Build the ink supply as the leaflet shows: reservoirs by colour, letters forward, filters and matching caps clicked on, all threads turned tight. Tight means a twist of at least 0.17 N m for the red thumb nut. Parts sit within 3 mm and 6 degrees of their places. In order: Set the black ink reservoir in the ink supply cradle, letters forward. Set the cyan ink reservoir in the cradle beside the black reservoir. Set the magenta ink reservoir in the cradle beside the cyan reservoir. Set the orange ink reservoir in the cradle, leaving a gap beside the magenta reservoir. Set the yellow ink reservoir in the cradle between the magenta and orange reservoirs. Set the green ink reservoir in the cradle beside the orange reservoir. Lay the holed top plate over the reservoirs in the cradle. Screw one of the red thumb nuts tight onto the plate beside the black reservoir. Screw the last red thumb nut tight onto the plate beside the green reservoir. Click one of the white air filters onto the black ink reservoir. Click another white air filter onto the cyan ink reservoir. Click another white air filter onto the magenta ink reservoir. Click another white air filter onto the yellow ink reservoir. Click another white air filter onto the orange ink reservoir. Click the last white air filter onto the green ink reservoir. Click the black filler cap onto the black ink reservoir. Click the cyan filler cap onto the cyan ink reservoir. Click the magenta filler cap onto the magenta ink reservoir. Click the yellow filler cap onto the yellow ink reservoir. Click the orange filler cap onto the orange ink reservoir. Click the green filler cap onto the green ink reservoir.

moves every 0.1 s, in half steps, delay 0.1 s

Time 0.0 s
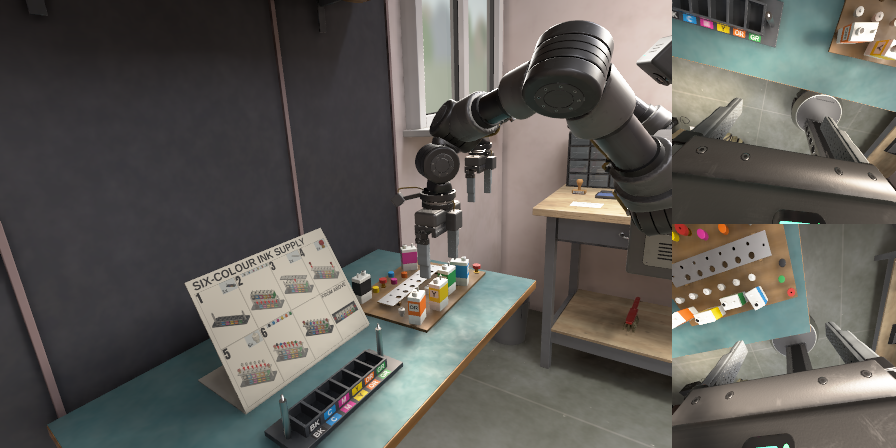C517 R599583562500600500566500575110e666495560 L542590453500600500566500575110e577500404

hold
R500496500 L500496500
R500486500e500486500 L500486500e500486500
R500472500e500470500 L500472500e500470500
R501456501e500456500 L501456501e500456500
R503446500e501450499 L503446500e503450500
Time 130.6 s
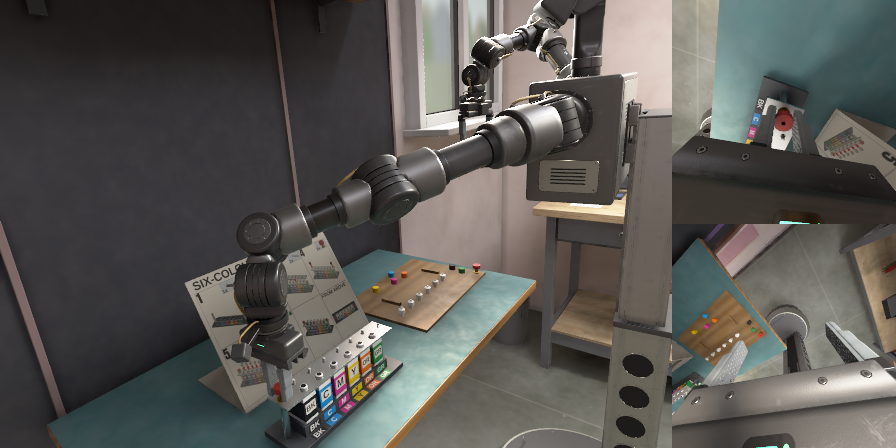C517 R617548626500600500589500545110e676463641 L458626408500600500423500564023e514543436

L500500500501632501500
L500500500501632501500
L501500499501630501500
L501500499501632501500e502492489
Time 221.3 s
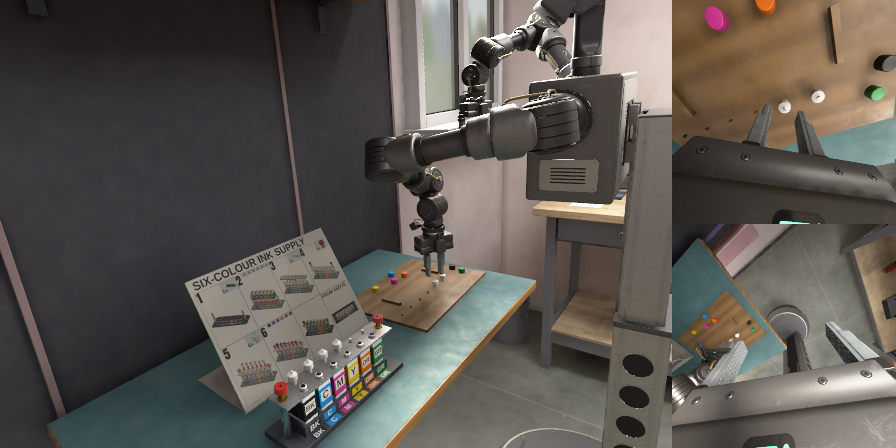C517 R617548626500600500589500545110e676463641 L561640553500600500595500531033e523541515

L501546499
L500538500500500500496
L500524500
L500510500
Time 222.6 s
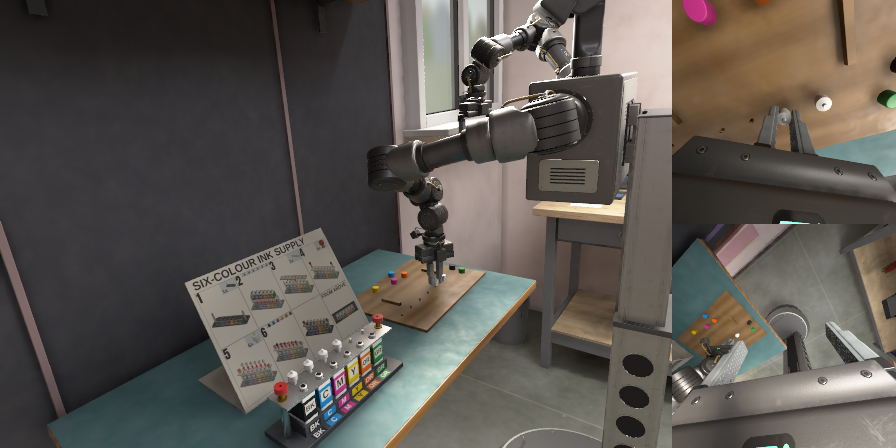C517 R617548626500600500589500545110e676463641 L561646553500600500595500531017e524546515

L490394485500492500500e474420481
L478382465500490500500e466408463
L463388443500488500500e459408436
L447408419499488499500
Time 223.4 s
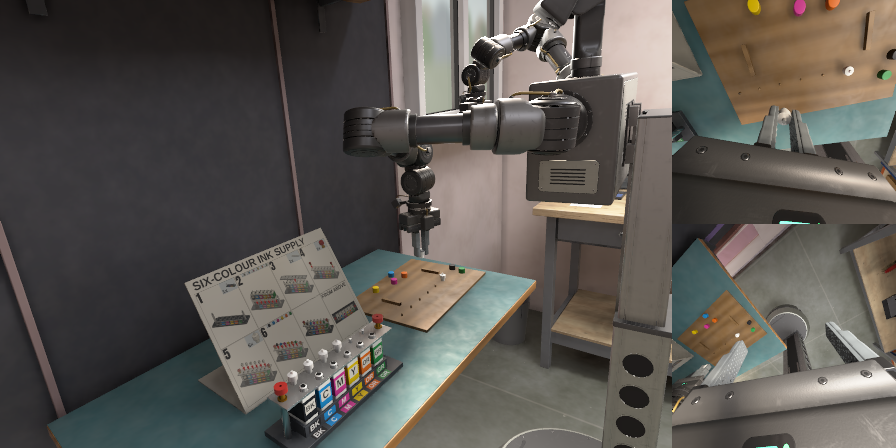C517 R617548626500600500589500545110e677463640 L545614530500600500590500545017e511521491

L422496385499484501500
L423500386499482501500
L424502385499482499500
L423500383500482500500
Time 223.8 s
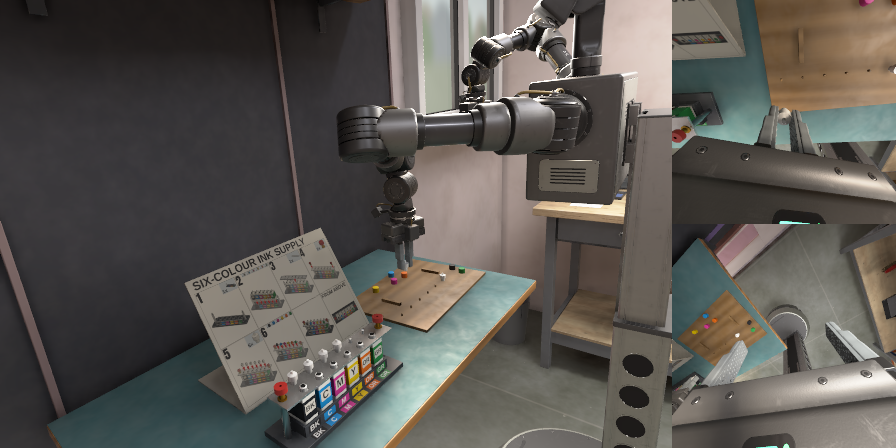C517 R617548626500600500589500545110e676463641 L530613508500600500584500555017e508519461

L423500383500484500500e534496362
L423500383499484501500e540498376
L423500386499484501500
L425500388499484501500
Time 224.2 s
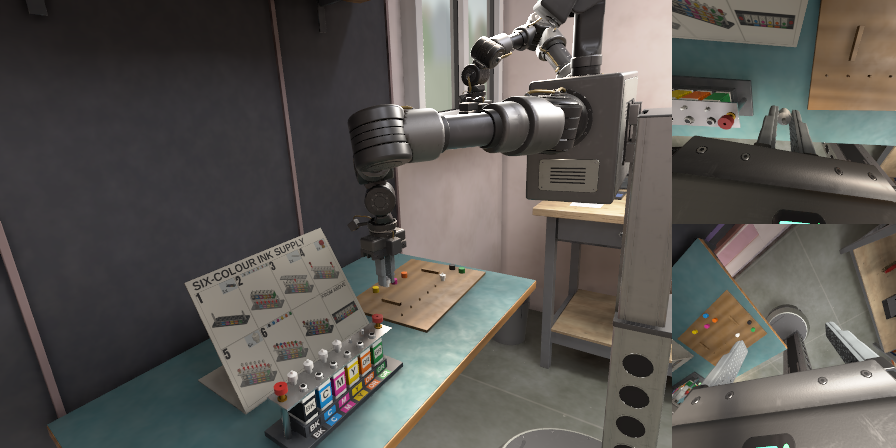C517 R617548626500600500589500545110e676463641 L517613488501600501578499562017e513519433

L426502392499486501500
L429504395500486500500
L432506400499488501500
L438512408499490501500
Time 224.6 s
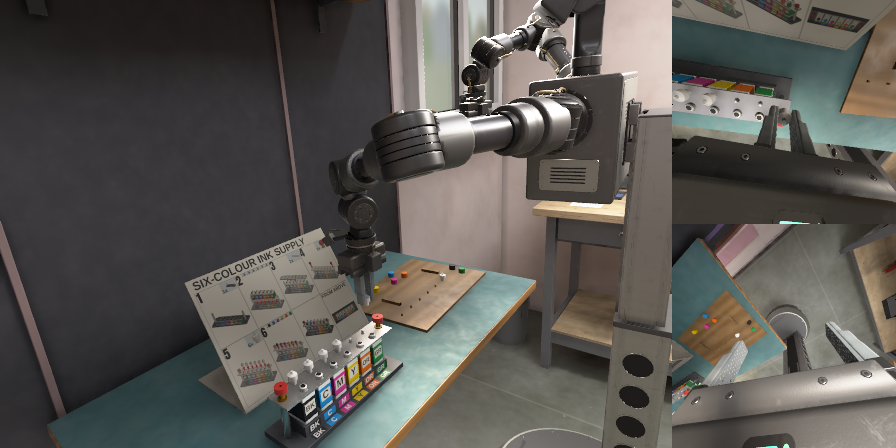C517 R617548626500600500589500545110e676463641 L501614465501600501571499571017e522522415

L447516422499492501500
L463522446
L478524468
L490518488499498501500
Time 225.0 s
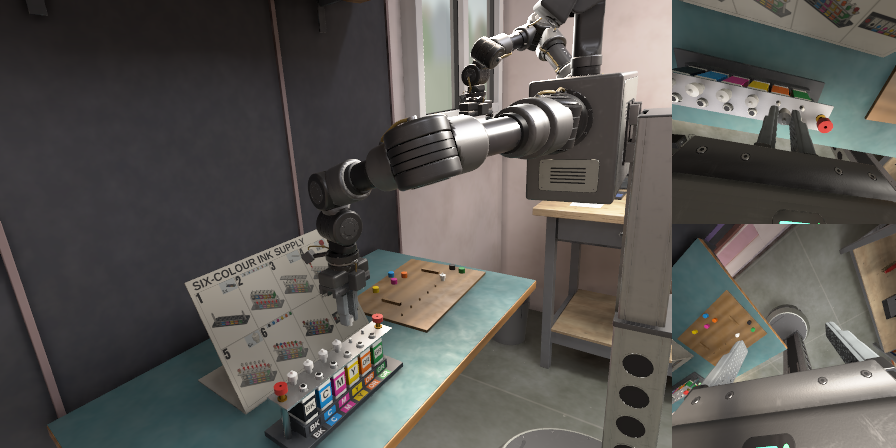C517 R617548626500600500589500545110e676463641 L491617451500600500568500574017e527524409

hold
hold
L501500501
hold
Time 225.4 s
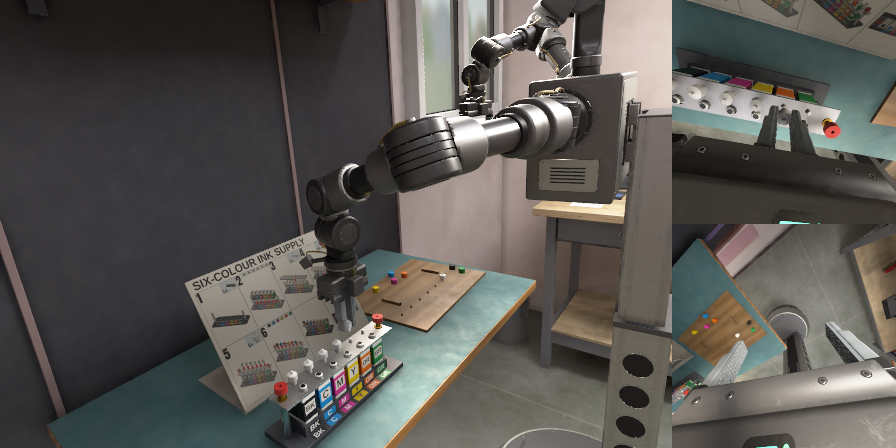C517 R617548626500600500589500545110e676463641 L491619450500600500567500574017e527524409

L501504499
L504508496
L507514496
L506518497
L501522499
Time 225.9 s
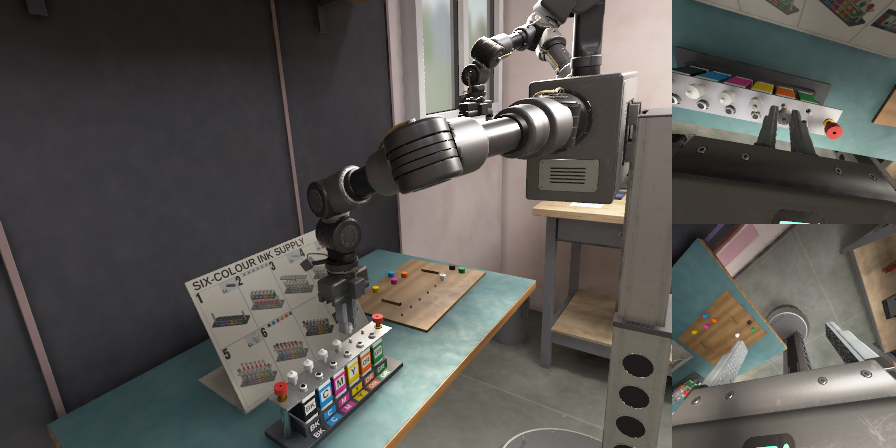C517 R617548626500600500589500545110e676463641 L491621450500600500567500574017e527525409

L500524500
L499520501
L500512500
hold
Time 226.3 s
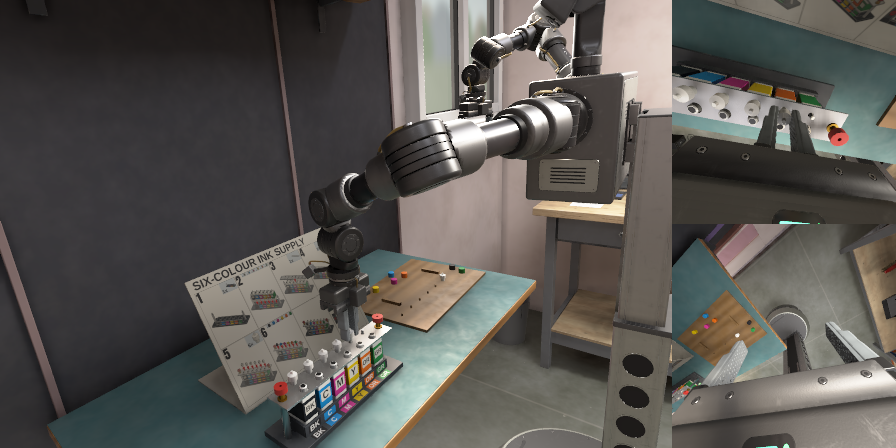C517 R617548626500600500589500545110e676463641 L491625449500600500567500574017e526526410

hold
hold
L500508500
L499516501
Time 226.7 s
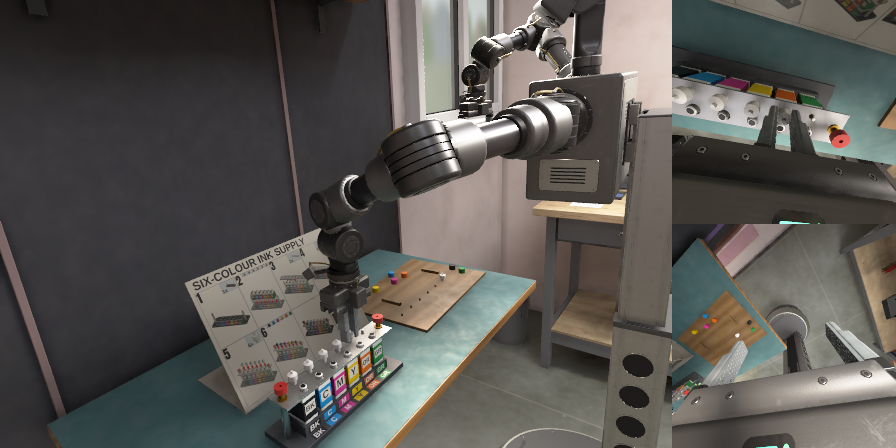C517 R617548626500600500589500545110e676463641 L491626449500600500567500574017e526526410

L500524503
L500528500e493502507
L500530500
L499526499
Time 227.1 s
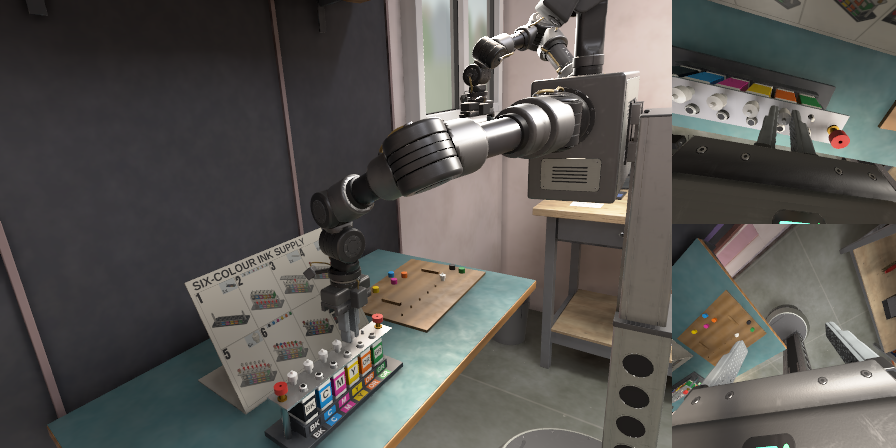C517 R618548626500600500589500545110e676463641 L491626450499600499567502574017e525526410

L500518497
L500510497
L500502497
L500496497501500499500
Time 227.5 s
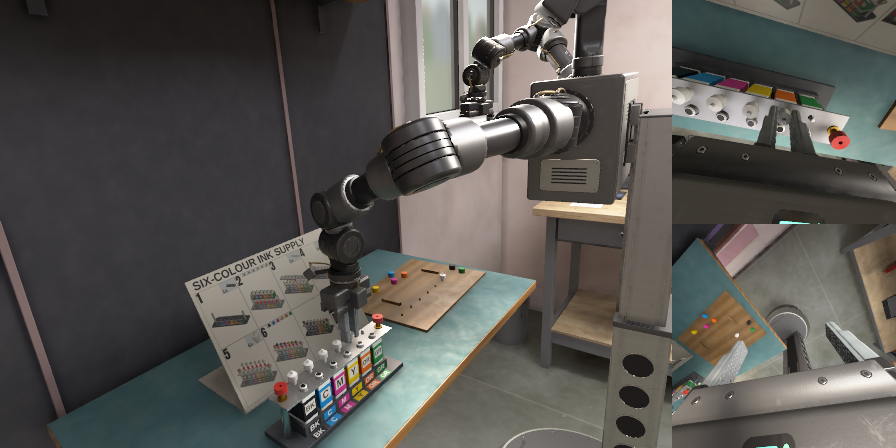C517 R618548626500600500589500545110e676463641 L491626450499600499567501574017e526526410

L500494500
hold
hold
L501496501500500500511
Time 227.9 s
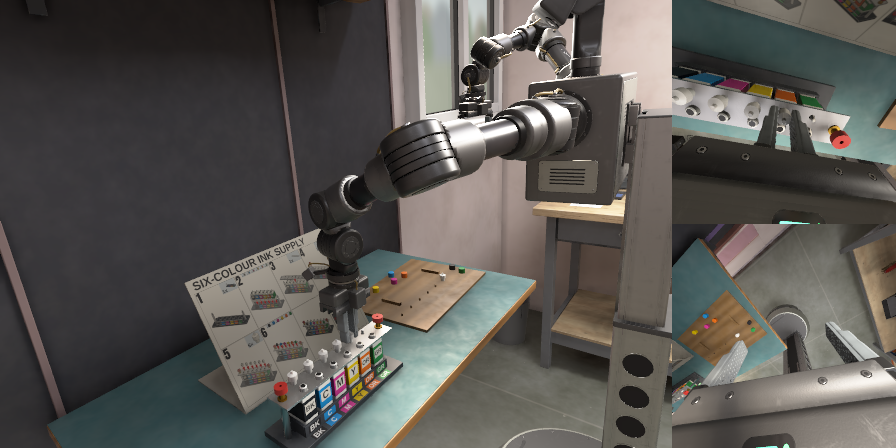C517 R617548626500600500589500545110e676463640 L491626449500600500567500574017e526526410

L501498501
L501496501
L501494501
L500478500
